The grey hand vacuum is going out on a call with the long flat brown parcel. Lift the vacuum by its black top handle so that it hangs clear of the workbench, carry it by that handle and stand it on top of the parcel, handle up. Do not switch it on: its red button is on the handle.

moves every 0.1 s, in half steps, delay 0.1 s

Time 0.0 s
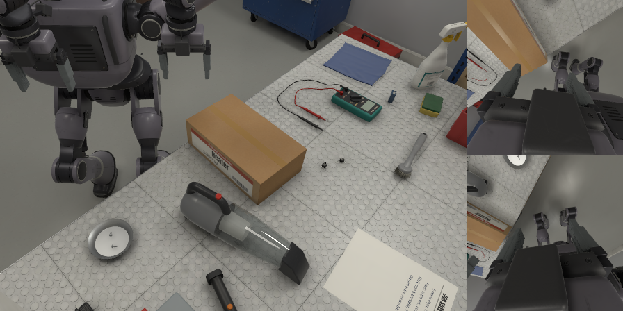C549 R398630412500600499400500497094e334588443 L473640437499600499400499497094e507598499

hold
L504506487500496500500
L509514467500492500500
L515522445500484500500
L522530426500474500500
L523534420500468500500
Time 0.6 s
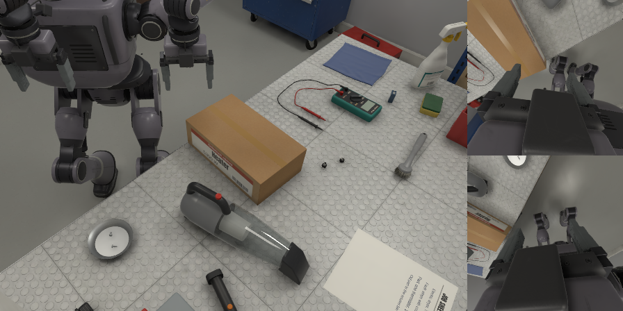C549 R398630412500600499400500497094e334588443 L476643428499600500401499488094e505596495

L521534424498466499500
L521532428498466499500
L518530433498466499500
L518532435498464499500
L517532437498464499500
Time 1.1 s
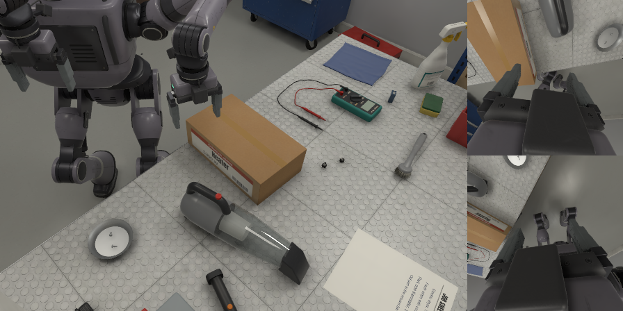C549 R398630412500600499400500497094e334588443 L481652408499600500410499456094e498592479

L517536437498466499500e487520443
L517538437498466499500e493532441
L519544436498464499500e491538440
L518550435498464499500e483538439
L518560435500468500500
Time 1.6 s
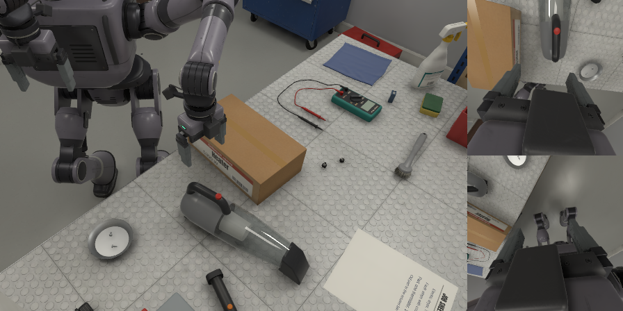C549 R398630412500600499400500497094e334588443 L486663391500600500430500428094e494598462

L517570437500470500500
L512570452498478499500
L507562472
L503540488
L502516496
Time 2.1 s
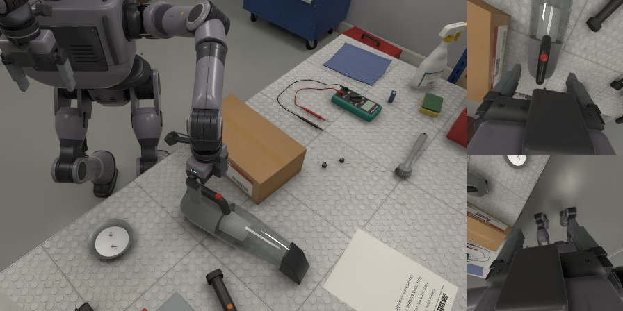C549 R398630412500600499400500497094e334588443 L490680378500600501445501416094e488609448

hold
hold
L503516504500498500500
L506534505
L508546506500498500500
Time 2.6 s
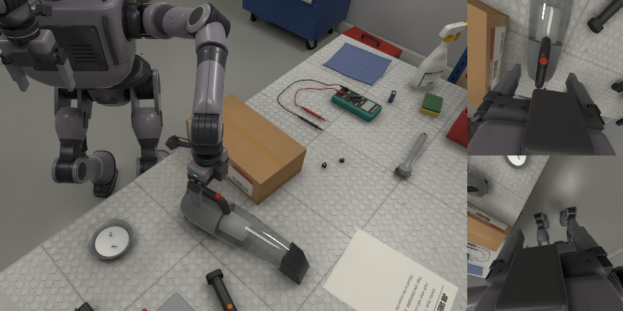C549 R398630412500600499400500497094e334588443 L490684378500600500446500416094e488610447

L506546505
L503538504
L501530503
hold
L500504500
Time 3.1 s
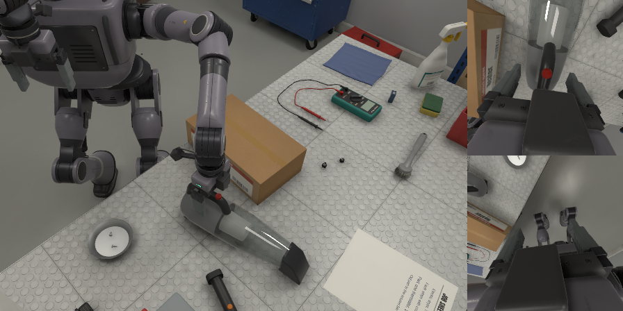C549 R398630412500600499400500497094e334588443 L491694379500600500446500416094e490615447

hold
hold
L500500500500500500460
L500500500500500500460
L500500500500500500460
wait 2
L500500500500500500460
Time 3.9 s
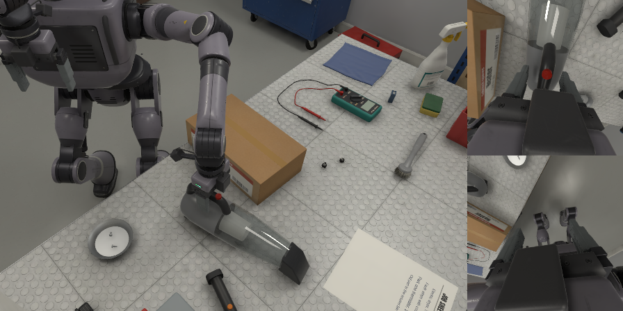C549 R398630412500600499400500497094e334588443 L491694379500600500446500416054e490615446

L500500500500500500460
L500500500500500500460
L500500500500500500460
L500500500500500500460
L500500500500500500476
hold
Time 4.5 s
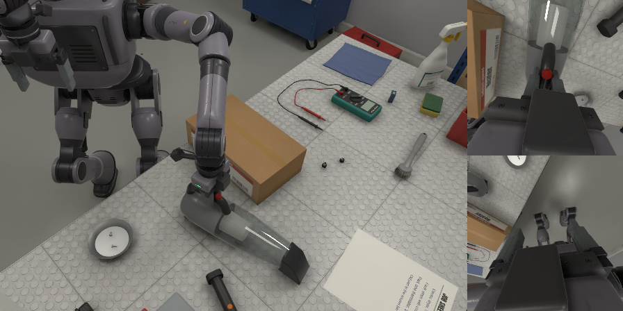C549 R398630412500600499400500497094e334588443 L491694379500600500446500416025e490615446

L500490500
L500474500
L500448500
L500424496
L500412496
L499400497
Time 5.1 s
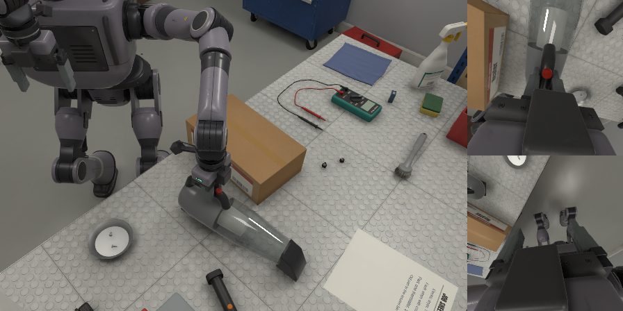C549 R398630412500600500400500497094e334588443 L491686380499600501446500416025e490612448

L499400497
L499408497
L500426500
L500440500e501488507
L500460500e504496506
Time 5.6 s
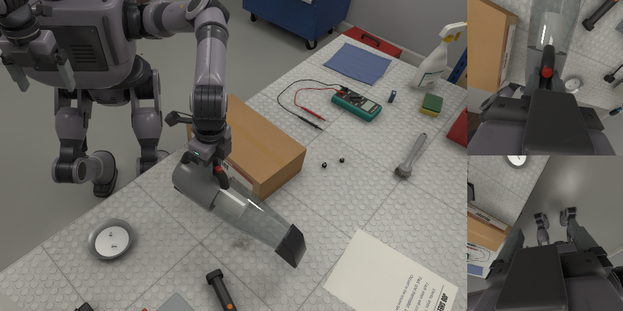C549 R398630412500600500400500497094e334588443 L491663379499600501446500416025e487604450

L501480498e500496504
Le499496502
hold
hold
L501472512497500496500
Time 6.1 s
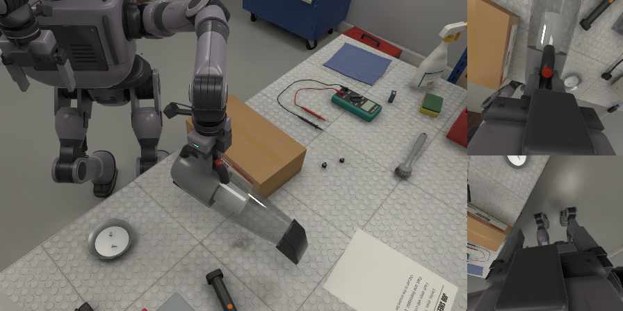C549 R398630412500600500400500497094e334588443 L491659379499600501446500416025e488604450

L500452527495502496500
L498444555495504496500
L497452581497506496500
L500462598499506497500
L499470604499508497500
